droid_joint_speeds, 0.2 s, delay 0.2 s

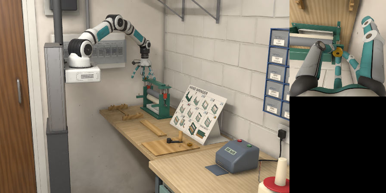R joints -42 59 62 0 59 -9, 576 466 1093, 0 0 -100, 63 77 0, 24, tips 0 -19 145, 91 -30 144, 12 16 146, -11 17 146, -96 -31 142. Torso joints 906. Base. Camera -77 -2045 1598, 24 94 -25, 97 -25 1

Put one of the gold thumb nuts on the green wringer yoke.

[0.00, -0.03, 0.05, 0.02, -0.05, 0.47, 0.89, 0.000, -0.074, 0.039, 0.013, -0.007, -0.006, 0.053, 0.060, 0.039, -0.030, 0.074, 0.040, -0.011, -0.001, -0.003, 0.000, 0.000, 0.000, 0.00]
